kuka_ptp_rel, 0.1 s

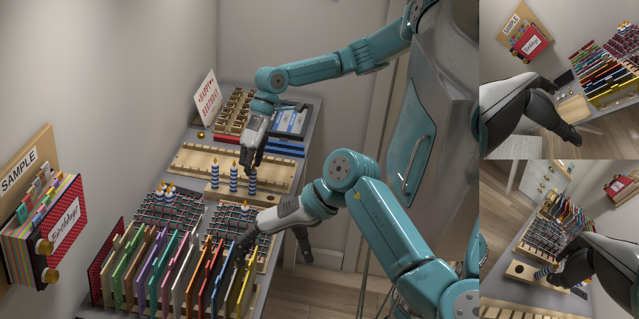R joints 18 48 -30 100 71 -59 -40, 412 -248 114, 0 0 -100, 50 87 0, 18, tips 15 24 125, 15 70 125, 7 43 74. L joints 40 59 -48 139 35 -88 64, 390 230 267, 0 0 -100, -100 0 0, 96, tips 15 12 123, 21 -106 124, 4 -106 125. Torso joints 437. Base. Camera 480 1007 1016, -2 -82 -57, -100 0 3

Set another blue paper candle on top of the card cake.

R: PTP_REL {A1 -0.19, A2 -0.19, A3 -0.10, A4 -0.43, A5 -0.04, A6 0.34, A7 -0.42}
R: GRIP(16.7)
R: SET_thumb({thumb_x -0.1, thumb_y 2.0, thumb_z 0.0})
R: SET_index({index_x 0.0, index_y -1.1, index_z 0.0})
